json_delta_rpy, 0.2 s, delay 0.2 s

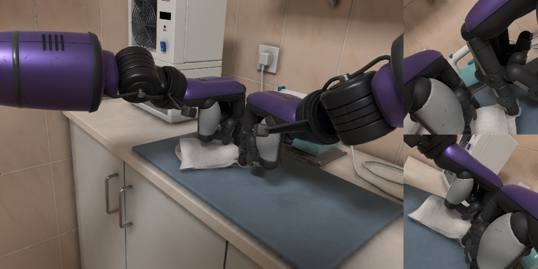R 878 -324 874, 37 22 -90, 87 25 42, 0, tips 37 77 141, 30 84 218, 11 76 130, -17 70 116, -39 68 105. L 982 -303 872, 30 -37 -88, -65 59 -47, 0, tips 37 -77 140, 30 -86 219, 10 -76 130, -18 -70 115, -39 -68 104. Camera 169 -255 1204, 93 5 -37, 8 -99 7

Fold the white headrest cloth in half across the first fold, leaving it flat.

{"right": {"position": {"x": 0.3, "y": -0.4, "z": 4.1}}}
